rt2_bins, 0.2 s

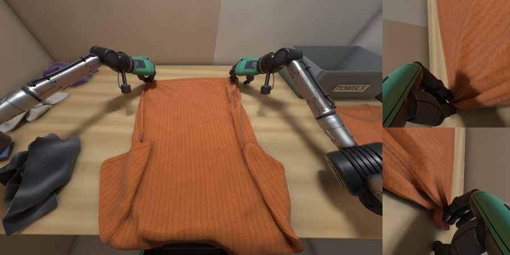R 758 -230 16, 55 -19 -81, 41 91 6, 36, tips 15 21 124, 21 72 125, 4 72 125, -13 74 122, -27 75 109. L 761 199 18, 56 19 -81, -41 91 -6, 0, tips 15 -37 125, 21 -52 126, 4 -48 126, -13 -47 122, -27 -49 110. Base. Head 0 34. Camera 212 0 347, 62 0 -78, 0 -100 0

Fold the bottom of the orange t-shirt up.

0 129 129 128 128 128 128 182 128 131 128 128 125 128 128 124 128 128 125 128 128 125 128 128 128 128 128 128 128 254 128 128 128 128 128 128 128 128 128 128 128 128 128 128 128 128 128 128 128 128
